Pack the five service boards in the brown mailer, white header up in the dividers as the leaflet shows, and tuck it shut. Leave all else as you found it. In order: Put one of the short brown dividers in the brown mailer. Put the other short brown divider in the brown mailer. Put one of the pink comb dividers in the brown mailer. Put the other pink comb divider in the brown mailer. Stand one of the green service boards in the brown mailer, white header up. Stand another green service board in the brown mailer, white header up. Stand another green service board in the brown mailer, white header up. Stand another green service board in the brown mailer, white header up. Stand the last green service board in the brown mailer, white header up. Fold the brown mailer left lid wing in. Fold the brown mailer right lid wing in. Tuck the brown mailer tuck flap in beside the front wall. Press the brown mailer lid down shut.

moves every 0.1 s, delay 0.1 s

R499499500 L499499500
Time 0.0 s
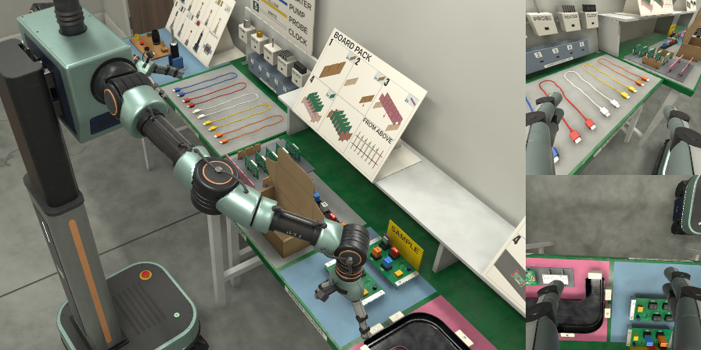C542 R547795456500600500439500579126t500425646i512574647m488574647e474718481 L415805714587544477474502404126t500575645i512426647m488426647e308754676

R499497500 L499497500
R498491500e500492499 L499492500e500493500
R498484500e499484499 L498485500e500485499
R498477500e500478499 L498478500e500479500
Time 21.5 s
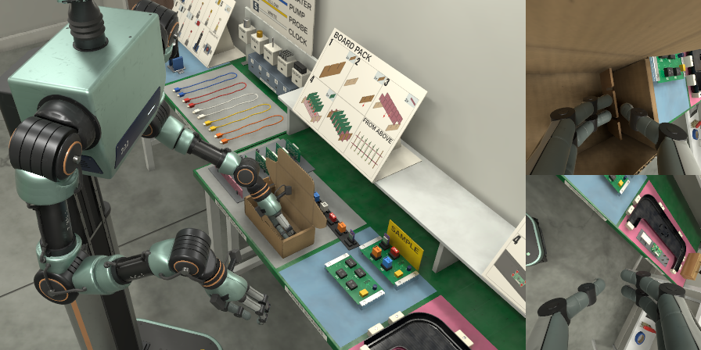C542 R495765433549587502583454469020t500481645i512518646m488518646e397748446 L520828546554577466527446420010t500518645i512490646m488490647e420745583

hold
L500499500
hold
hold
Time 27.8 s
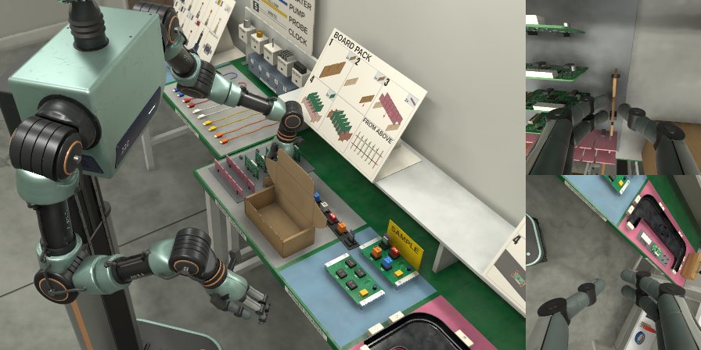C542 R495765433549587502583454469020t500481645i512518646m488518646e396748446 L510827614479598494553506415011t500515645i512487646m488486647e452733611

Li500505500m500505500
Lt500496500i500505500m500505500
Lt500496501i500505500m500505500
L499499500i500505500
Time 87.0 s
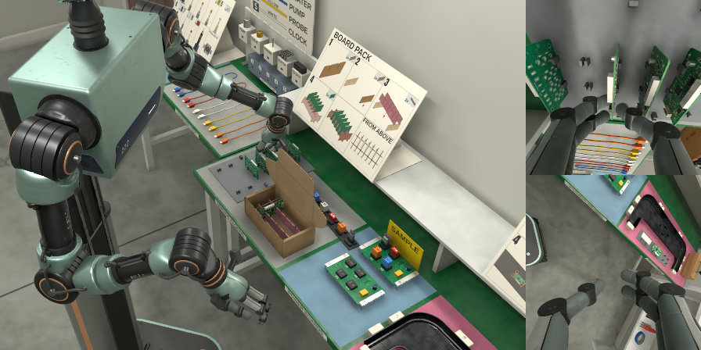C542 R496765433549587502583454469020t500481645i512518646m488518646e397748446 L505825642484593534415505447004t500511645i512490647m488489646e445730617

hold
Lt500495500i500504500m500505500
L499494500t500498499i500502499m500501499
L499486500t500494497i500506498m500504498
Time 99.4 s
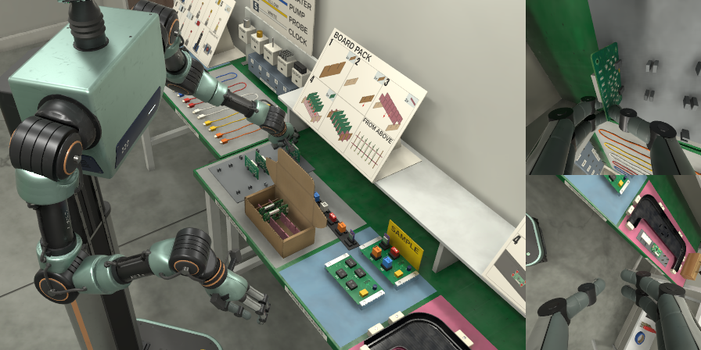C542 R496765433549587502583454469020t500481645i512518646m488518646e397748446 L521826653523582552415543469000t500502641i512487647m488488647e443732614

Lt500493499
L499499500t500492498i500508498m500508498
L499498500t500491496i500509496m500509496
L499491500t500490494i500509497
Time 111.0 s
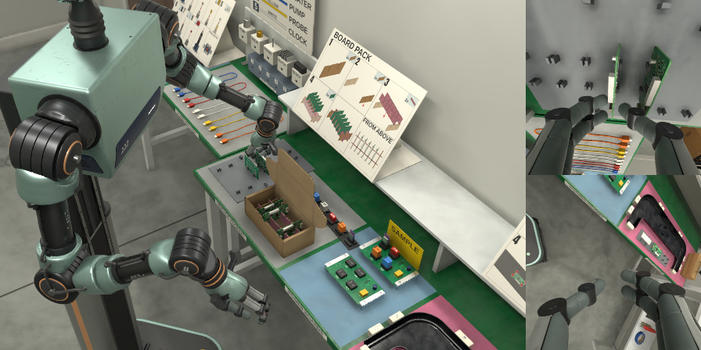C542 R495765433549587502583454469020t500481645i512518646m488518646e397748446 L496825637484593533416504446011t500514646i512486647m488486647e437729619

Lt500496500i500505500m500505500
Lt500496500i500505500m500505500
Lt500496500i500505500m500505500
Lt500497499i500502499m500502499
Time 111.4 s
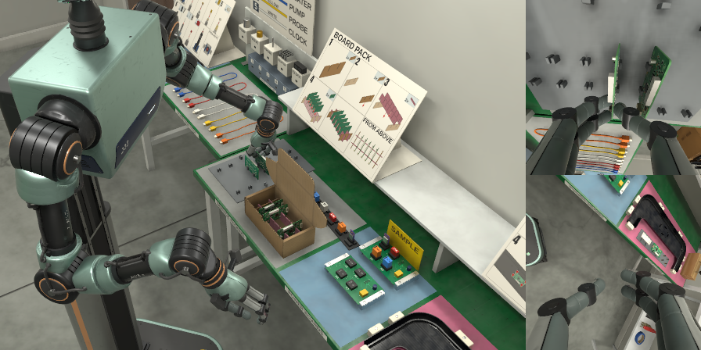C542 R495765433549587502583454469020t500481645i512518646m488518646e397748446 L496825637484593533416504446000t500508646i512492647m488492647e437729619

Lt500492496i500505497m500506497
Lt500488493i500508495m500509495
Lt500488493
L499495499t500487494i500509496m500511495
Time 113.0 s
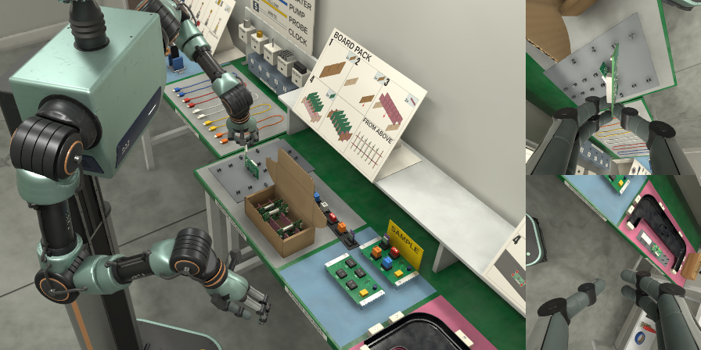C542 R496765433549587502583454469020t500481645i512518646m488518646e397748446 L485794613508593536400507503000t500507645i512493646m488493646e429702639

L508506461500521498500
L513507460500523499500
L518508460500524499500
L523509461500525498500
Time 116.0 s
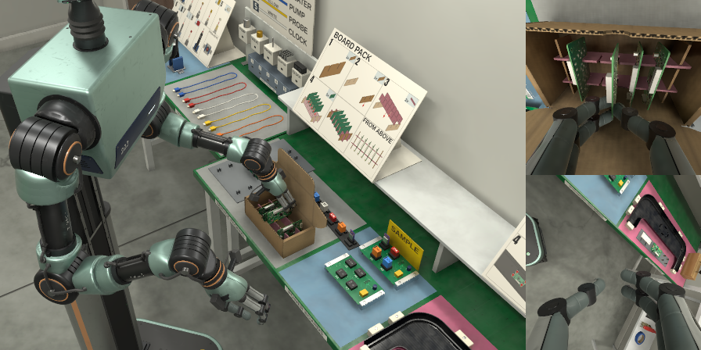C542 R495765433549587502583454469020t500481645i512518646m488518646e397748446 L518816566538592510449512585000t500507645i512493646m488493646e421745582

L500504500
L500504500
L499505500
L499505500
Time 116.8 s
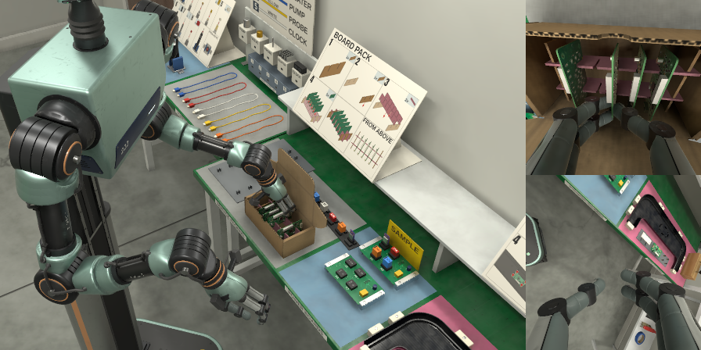C542 R495765433549587502583454469020t500481645i512518646m488518646e397748446 L518821566538592510449512585000t500507645i512493646m488493646e422746581

hold
Lt500494498i500505499m500505498
Lt500499500i500501500m500501500
Lt500501500i500499500m500498500
Lt500502499i500497499m500497499
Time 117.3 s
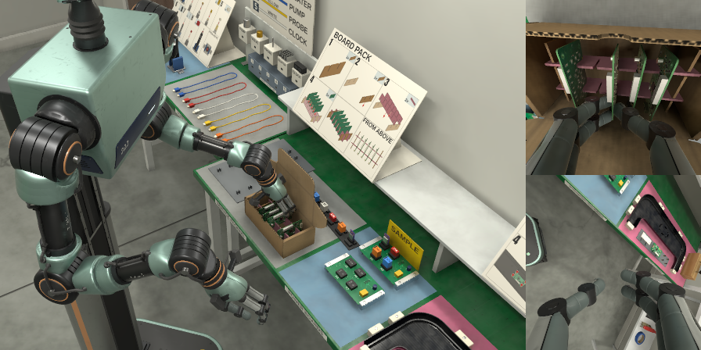C542 R495765433549587502583454469020t500481645i512518646m488518646e397748446 L518821566538592510449512585000t500508646i512492647m488492647e422746581

Li500498499m500498499
Lm500499500
L499494501t500501500
L499484501
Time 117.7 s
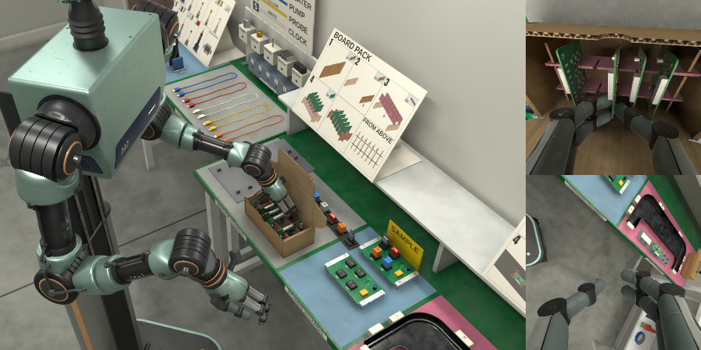C542 R495765433549587502583454469020t500481645i512518646m488518646e397748446 L518821566538592510449512585002t500509645i512490646m488490646e422746581

L494478504500498500500
L486479509500493500500t500501500
L476483517500487501500t500502501i500500501
L467485524500480501500
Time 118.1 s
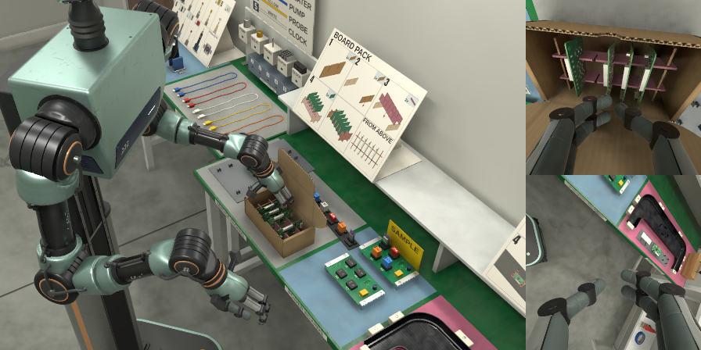C542 R496765433549587502583454469020t500481645i512518646m488518646e397748446 L514813569537592512443512581003t500510645i512490646m488490647e419745584

L462487530501475501500
L463488533501473501500
L466488537500470502500
L472489540500469502500
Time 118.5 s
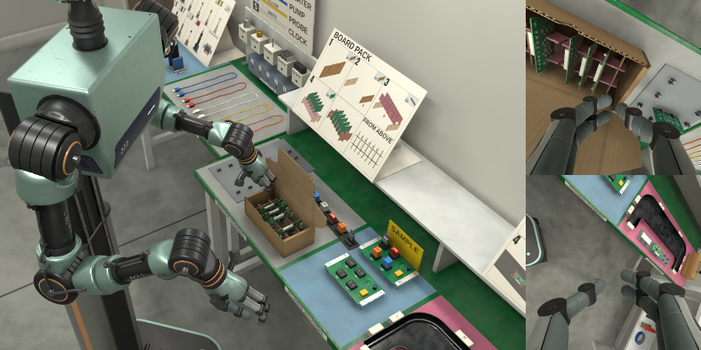C542 R495765433549587502583454469020t500481645i512518646m488518646e396748446 L499807582528593525417510555004t500512646i512490647m488490647e410739593

L479490542501470502500
L483490544501470502500
L486491546500469502500
L489492547500468501500
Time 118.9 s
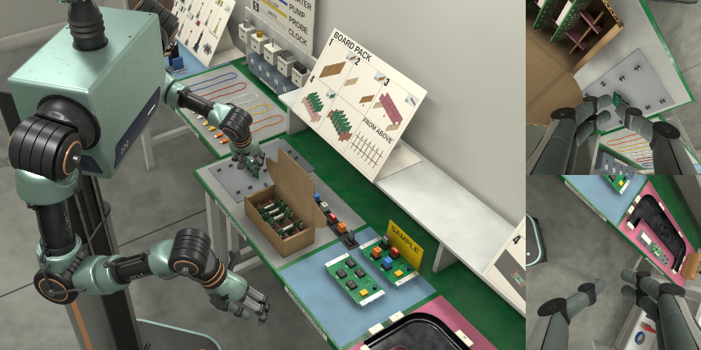C542 R495765433549587502583454469020t500481645i512518646m488518646e396748446 L490803601512593535401508514004t500512646i512490647m488490647e413729613

L491497548500469501500
L493504550500470502500
L496515545501472502500
L500526534501476501500
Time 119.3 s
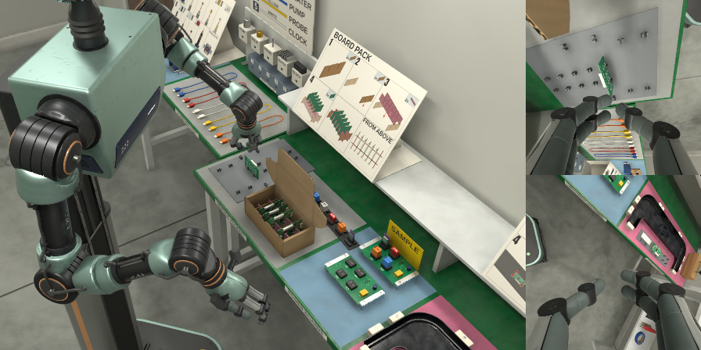C542 R495765433549587502583454469020t500481645i512518646m488518646e396748446 L486804622494593536405505470004t500512646i512490647m488490647e427712633

L502530522500482501500
L502529514500487500500
L501520507500493500500
L499508502
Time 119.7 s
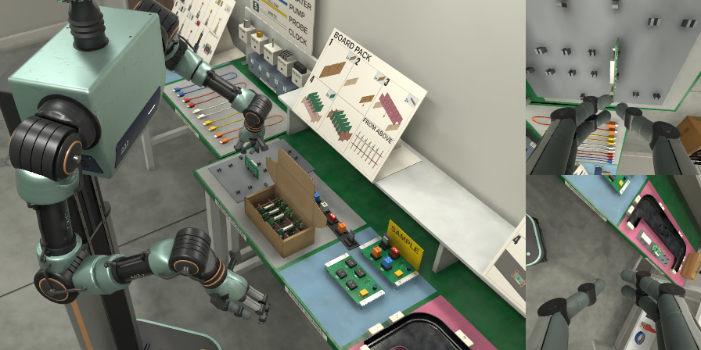C542 R495765433549587502583454469020t500481645i512518646m488518646e396748446 L487816631484593533415504447004t500512646i512490647m488490647e430719628

L499501500
hold
hold
L499504499t500504500i500496500m500496500
L499511498501501499500
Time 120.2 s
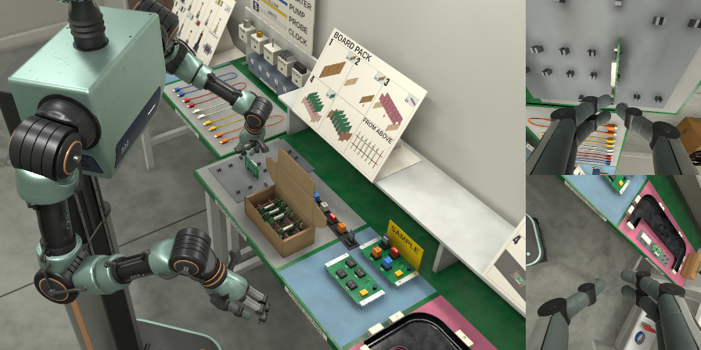C542 R495765433549587502583454469020t500481645i512518646m488518646e397748446 L487817632483593534416504447004t500512646i512490647m488490647e430722626

L499514498i500496500
L499514498
L499510499
L499505500
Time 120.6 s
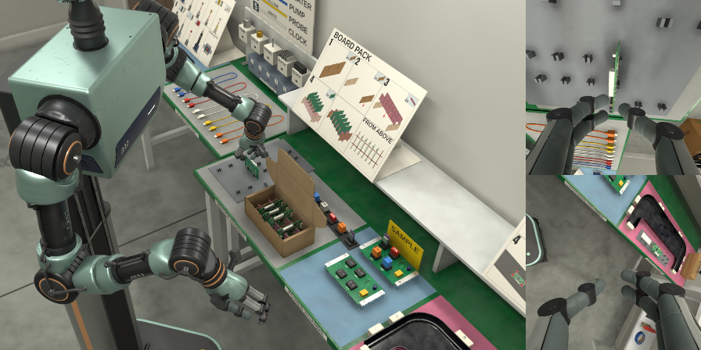C542 R495765433549587502583454469020t500481645i512518646m488518646e397748446 L487823631484593534415505447012t500515646i512486647m488486647e430726621

L500502500
hold
hold
hold
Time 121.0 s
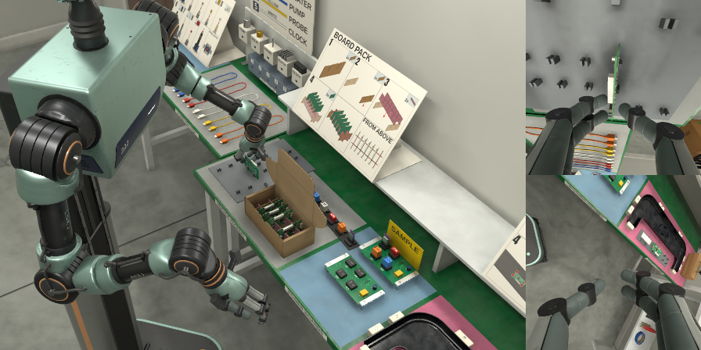C542 R495765433549587502583454469020t500481645i512518646m488518646e397748446 L487825631484593534415505447013t500515646i512486647m488486647e430728620

hold
Lt500495500i500505500m500504500
Li500506500m500505500
Lt500495500i500506500m500505500
Lt500495500i500506500m500505500
L499497500t500495500i500506500m500505500
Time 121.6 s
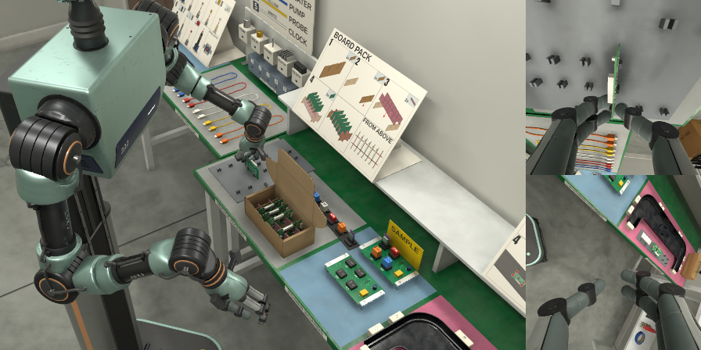C542 R495765433549587502583454469020t500481645i512518646m488518646e397748446 L487825631484593534415505447002t500510646i512491647m488490647e430728620

L499490499t500499500i500502500m500501500
L497483499t500495497i500504497m500504498
L490479497500503500500t500490494i500508495m500507496
L480478494500507500500t500487493i500510495m500509496
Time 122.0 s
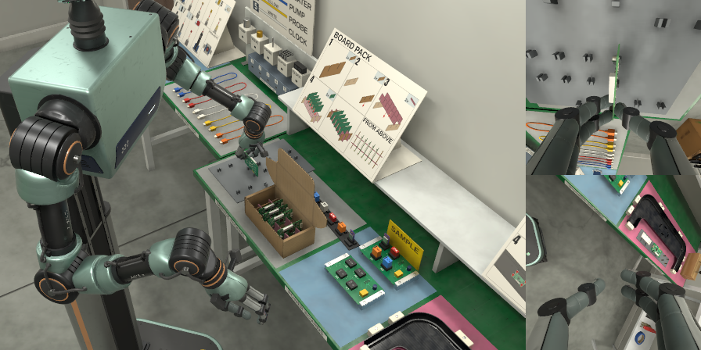C542 R496765433549587502583454469020t500481645i512518646m488518646e397748446 L487821631485593534415506447000t500509646i512493647m488492647e429725623

L470476489500512499500
L465475482500516499500t500489495
L474475471499519499500m500509496
L486476461499521499500
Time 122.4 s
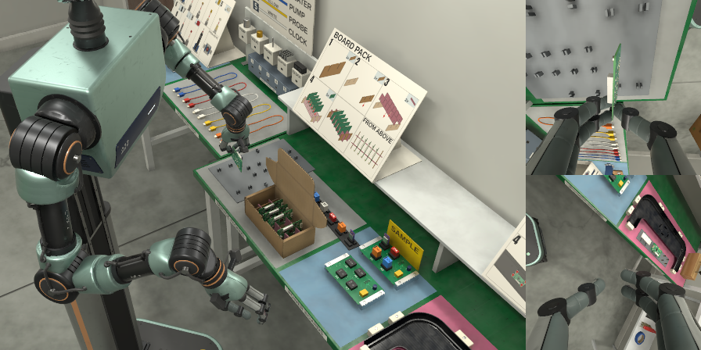C542 R495765433549587502583454469020t500481645i512518646m488518646e397748446 L474810625493593537406507466000t500507645i512494646m488493646e422711633

L501480458500521500500
L510484457500522500500
L516487460500522499500
L519490461500522498500
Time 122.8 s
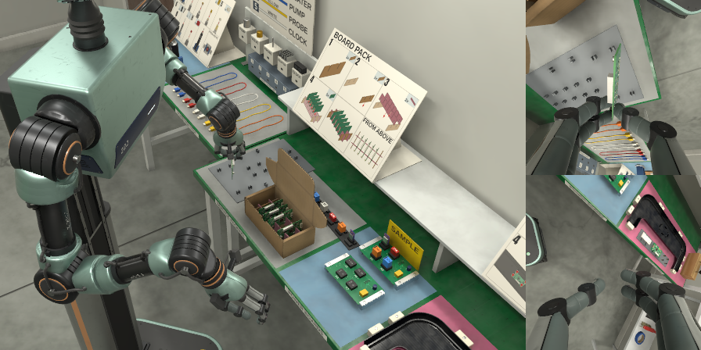C542 R495765433549587502583454469020t500481645i512518646m488518646e396748446 L476802608506593536400507497000t500507645i512494646m488493646e413714628

L522493463500522499500
L524495465500522499500
L526497467500522499500
L529499467500522499500
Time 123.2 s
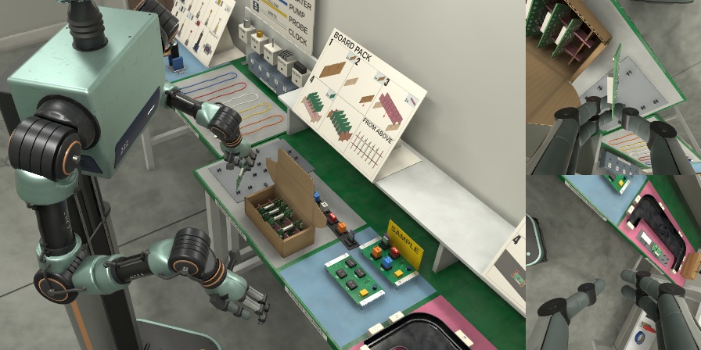C542 R495765433549587502583454469020t500481645i512518646m488518646e397748446 L485800594517593533404509526000t500507645i512494646m488493646e406728610

L531501468499522498500
L533503469499523498500
L534504471500522499500
L536505471500522499500
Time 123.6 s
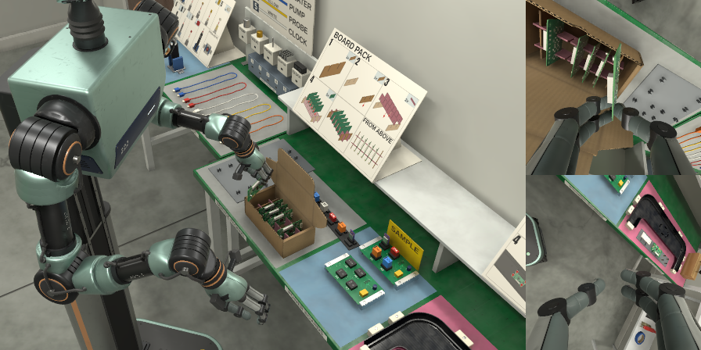C542 R495765433549587502583454469020t500481645i512518646m488518646e397748446 L500801578530593523420511559000t500507645i512494646m488493646e408738594

L538506469499522499500
L537508470499520499500
L532514475500516498500
L524519480500513498500
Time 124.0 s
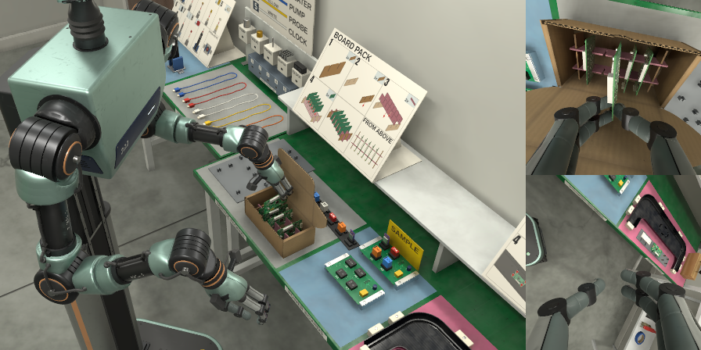C542 R495765433549587502583454469020t500481645i512518646m488518646e397748446 L516804565536592513441512580000t500507645i512494646m488493646e418745582

L512522489
L503522497499503500500
L498514501
hold
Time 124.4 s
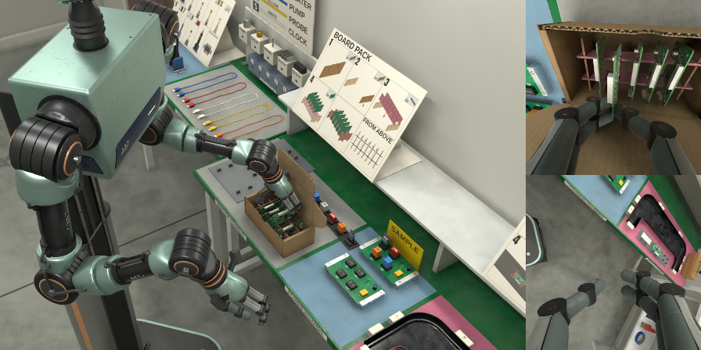C542 R495765433549587502583454469020t500481645i512518646m488518646e396748446 L521814561538592509449513585000t500507645i512494646m488493646e423747576

hold
L499499500
hold
L500501500500499499500
L500502500500498499500
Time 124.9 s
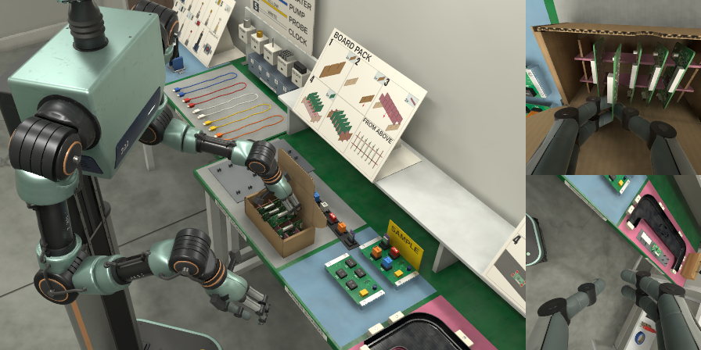C542 R495765433549587502583454469020t500481645i512518646m488518646e396748446 L521814561538592509449513585000t500507645i512494646m488493646e423747577

L500503500500498499500
L499504500
L499504500
L499504500
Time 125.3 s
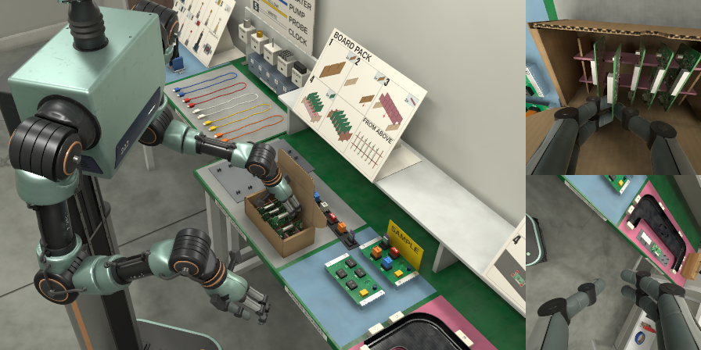C542 R495765433549587502583454469020t500481645i512518646m488518646e397748446 L522816561539592510447513584000t500507645i512494646m488493646e423747576

L499504500
L499504500
L499504500
L499504500
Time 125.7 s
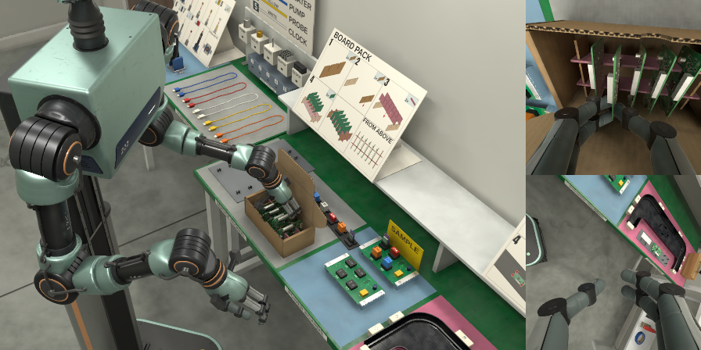C542 R495765433549587502583454469020t500481645i512518646m488518646e397748446 L522818561539592510447513584000t500507645i512494646m488493646e424747575

L499504500
L499504500
hold
hold
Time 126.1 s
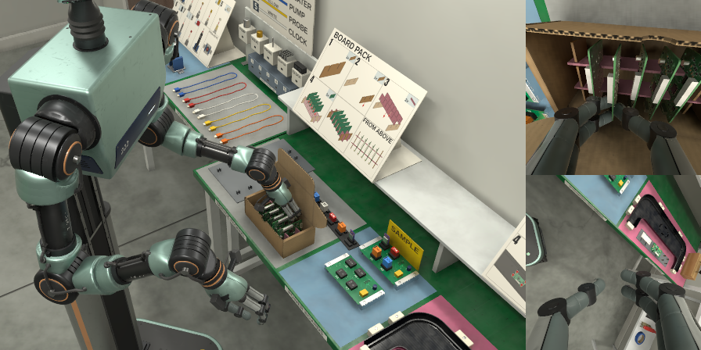C542 R495765433549587502583454469020t500481645i512518646m488518646e397748446 L521820561539592510447513584000t500507645i512494646m488493646e424747575

hold
Rt500499500i500501500m500501500 Lt500495498i500504498m500505498
Lt500499500i500501500m500501500
Ri500501500m500501500 Lt500501500i500498500m500498500
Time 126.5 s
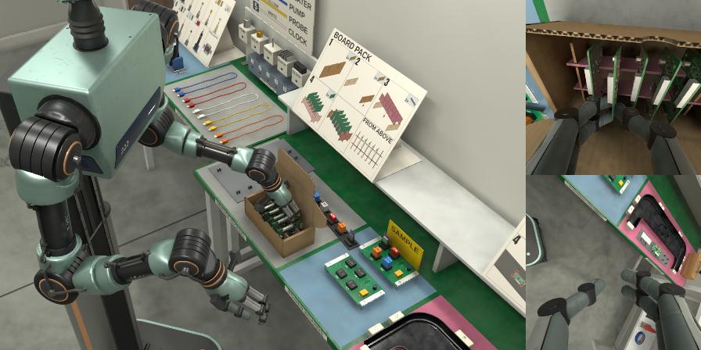C542 R495765433549587502583454469020t500481645i512518646m488518646e397748446 L521820561539592510447513584000t500508645i512494646m488493646e424747575

Lt500502500i500498500m500498500
hold
Lm500499500
R500502503502499501500 L499494501
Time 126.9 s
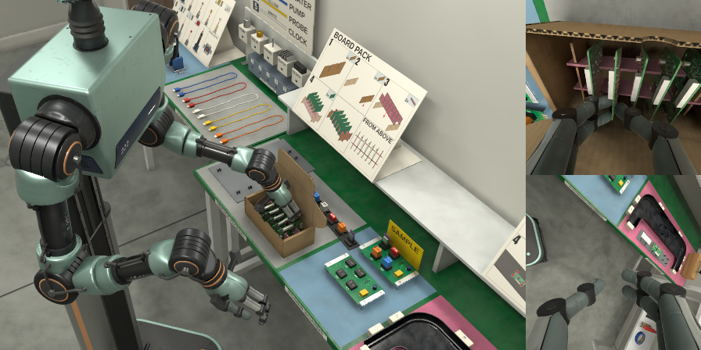C542 R495765433549587502583454469022t500480645i512519646m488519646e397748446 L521820561539592510447513584001t500510645i512492646m488491646e424747575

R502507508504497502500 L499484501i500498500
R503510511506496503500 L498477496497498501500
R504511512507495504500 L496475489493494504500t500501500
R504512512508495504500 L493476481488490507500m500499500
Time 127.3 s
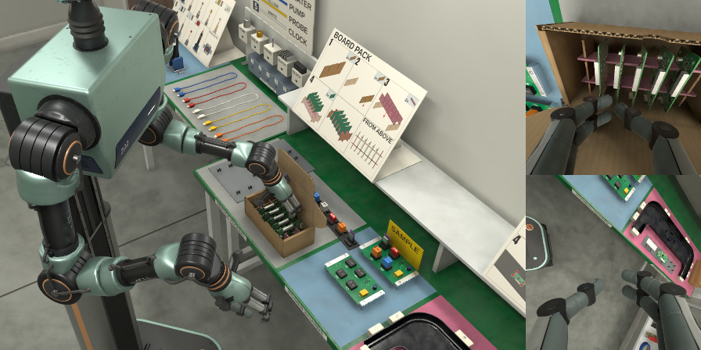C542 R497768436545588510586459470022t500480645i512519646m488519646e398748446 L521813559538592508445515582003t500510645i512490646m488490647e423747576

R504512512509494504500 L492477475484486510500t500501500
R504512511510494505500 L492479473481483512500
R505513512511494505500 L492479473479482513500
R505513512510494505500 L491482475480483512500
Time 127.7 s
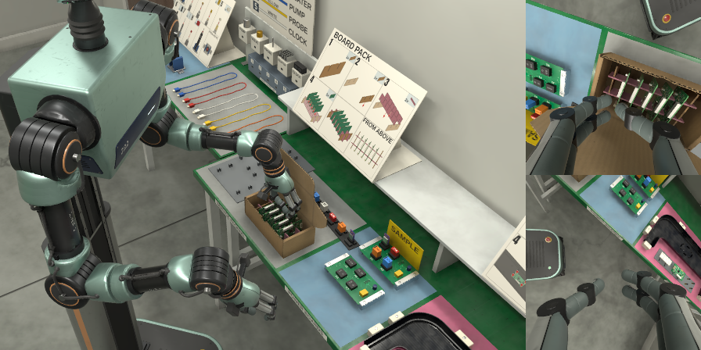C542 R499774442538589526591469473022t500480645i512519646m488519646e403748443 L518804548523597491426523563004t500511645i512490647m488490647e427747575

R504512513510493505500 L491482476480482512500
R504512513510493505500 L491482476479482513500
R504512512510494505500 L491482476479483512500
R505512513509494505500 L491481475480483512500
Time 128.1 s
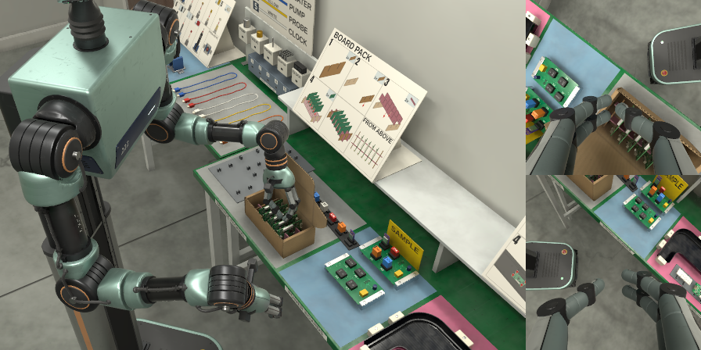C542 R501779447529587540595479477022t500480645i512519646m488519646e409747441 L514797538512595470410523538004t500511645i512490647m488489647e431747579

R504512513508494504500 L490481473480483512500
R504512512508495503500 L491482474482485511500
R504512511507496504500 L491483477485488509500
R503509509505497503500 L493488484490492505500
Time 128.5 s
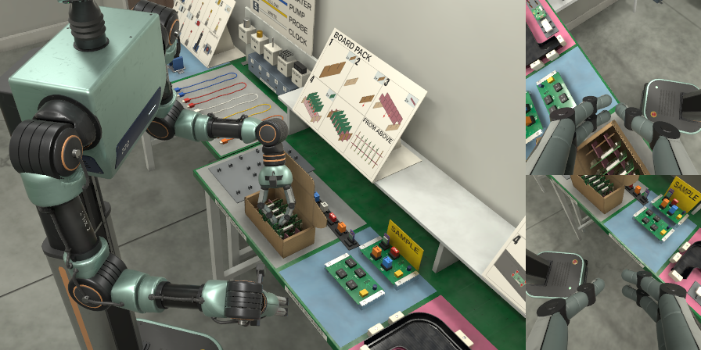C542 R503785453518582555598489484022t500480645i512519646m488519646e415747441 L510789525507583445401512506004t500511645i512490647m488489647e431747582

L497495493
R499500501
R499499500500500500500 L499499500500500500500
hold
hold
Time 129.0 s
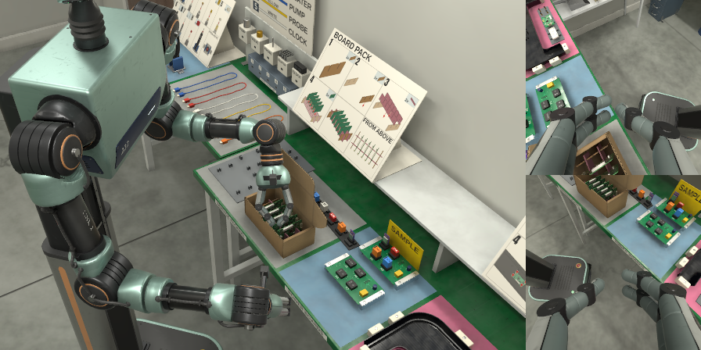C542 R504787455515580558599491486022t500480645i512519646m488519646e418747442 L509786522507580441400509501004t500511645i512490647m488489647e429747582

hold
hold
R498498500
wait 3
B500500503
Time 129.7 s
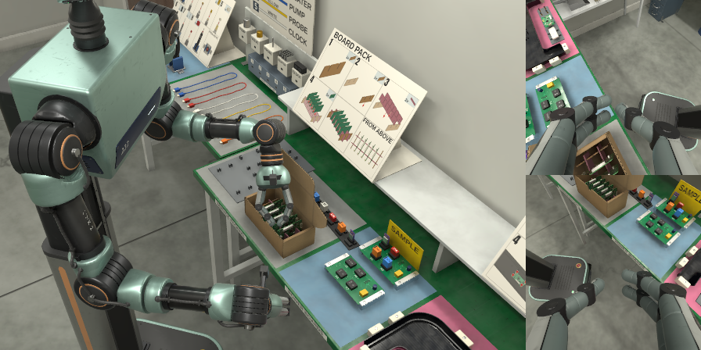C542 R504787455515580558599491486022t500480645i512519646m488519646e418747442 L509786522507580441400509501004t500511645i512490647m488489647e429747581

B501501512
B502502525
B502502538
B503502550
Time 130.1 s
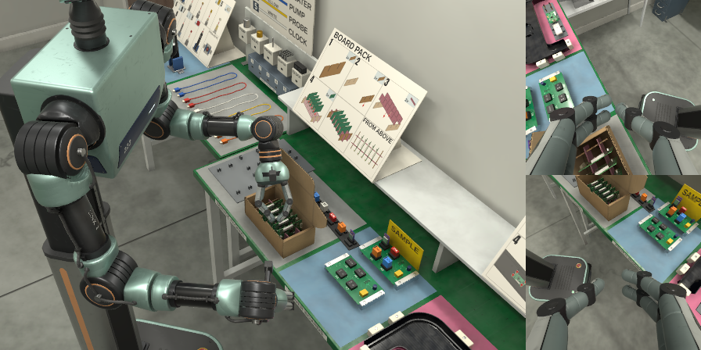C542 R507787460513580559599491491022t500480645i512519646m488519646e421747442 L509786528510580441401509496004t500511645i512490647m488489647e427747583

B504503559
B504504567
B504505574
B504504575
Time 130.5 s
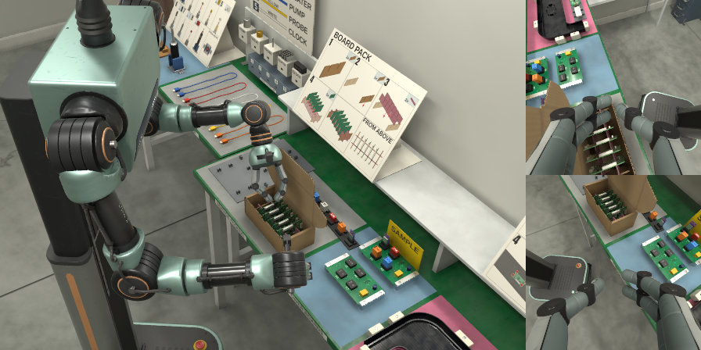C542 R517787481502580560599491509022t500480645i512519646m488519646e435747447 L506787548520580444403509478004t500511645i512490647m488489647e417747587

B505504578
B504504575
B504504572
B504504564
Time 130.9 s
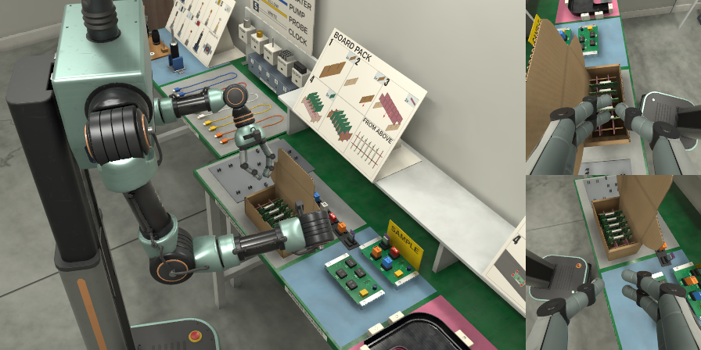C542 R524787509488580559595491531022t500480645i512519646m488519646e451747458 L498787572533580450411509456004t500511645i512490647m488489647e402747589

B504503557
B503503547
B502502535
B501501521
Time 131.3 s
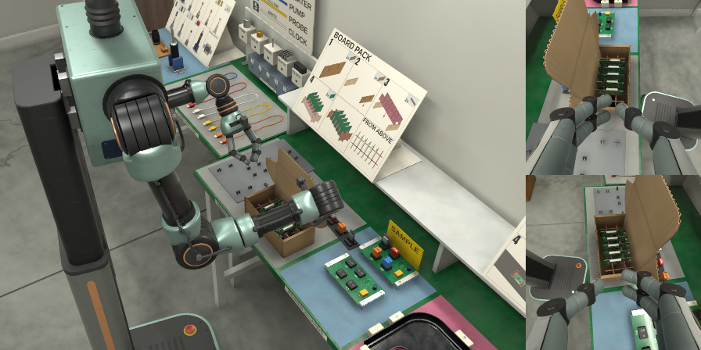C542 R525787529479580556588491546022t500480645i512519646m488519646e462747468 L489787587540580456419509443004t500511645i512490647m488489647e391747589

hold
hold
hold
hold
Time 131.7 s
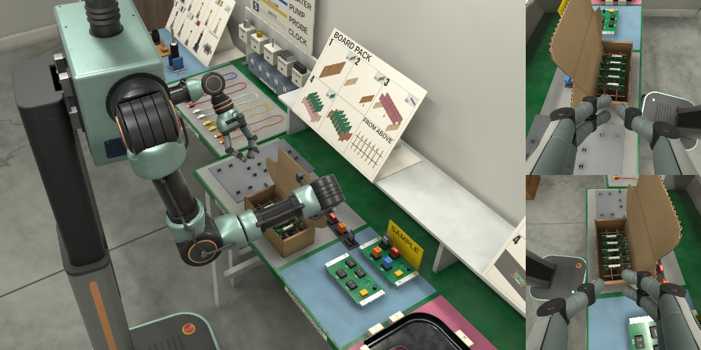C542 R524787532478580555587491548022t500480645i512519646m488519646e464747470 L488786589541580457420509441004t500511645i512490647m488489647e388747589

hold
hold
hold
hold
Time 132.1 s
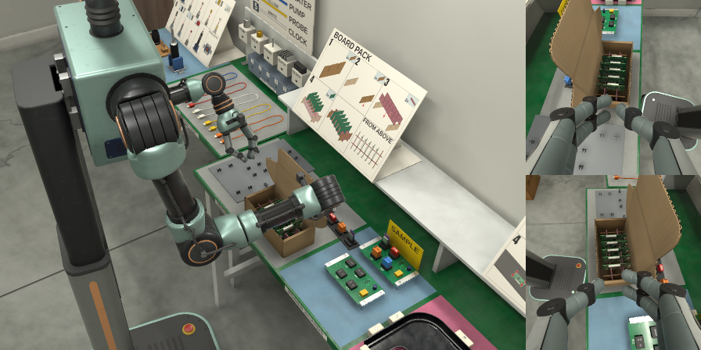C542 R524787532478580555587491548022t500480645i512519646m488519646e464747470 L488787589541580457420509441004t500511645i512490647m488489647e389747588

R509501503 L506502507t500506500i500495500m500495500
R521504508 L515505515t500509500i500491500m500492500
R531505513 L523508522m500492500
R535507515 L526511524499501501500
R532512513 L527514520
